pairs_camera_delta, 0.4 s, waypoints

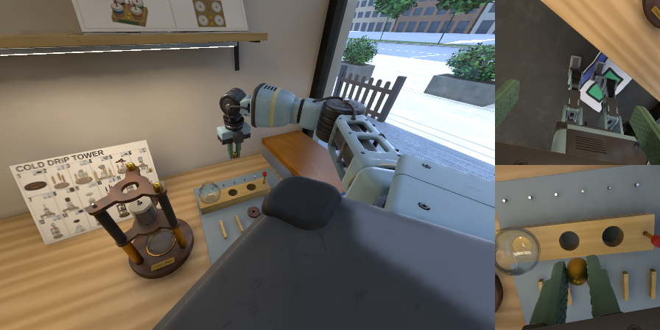R -52 -44 697, -4 75 66, 88 -29 38, 19. L -324 146 84, 0 79 61, 64 -47 60, 110. Base. Head -50 38. Camera 635, 0 -79 -62

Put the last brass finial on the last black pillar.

R: position x=-92 y=-3 z=-119 rotation rx=+0.1 ry=-3.9 rz=-3.6 grip=-8 | L: position x=+0 y=+0 z=+0 | head pan=+0.0 tilt=-0.1
